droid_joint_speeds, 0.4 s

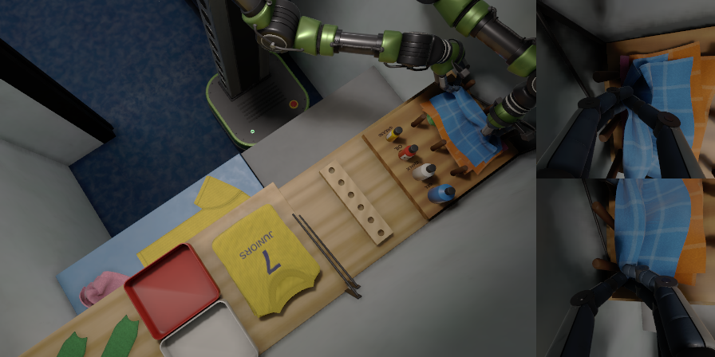R joints -42 31 70 34 -41 110, 623 295 407, 52 30 -80, 3 -94 -34, 0, tips 0 -7 146, 12 4 147, -12 4 148. L joints 7 54 41 24 -92 71, 795 298 412, 24 26 -93, -13 -94 -30, 0, tips 0 5 145, 12 1 146, -12 -5 147. Torso joints 815. Base. Camera 700 -405 1376, -16 10 -98, 57 82 0

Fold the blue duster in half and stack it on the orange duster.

[0.08, -0.09, 0.26, 0.13, -0.10, -0.03, 1.00, 0.000, 0.000, 0.000, 0.000, 0.000, 0.000, 0.000, 0.000, 0.000, 0.01, 0.01, 0.15, 0.18, -0.16, 0.09, 1.00, 0.000, 0.000, 0.000, 0.000, 0.000, 0.000, 0.000, 0.000, 0.000, 0.000, 0.000, 0.000, 0.000]
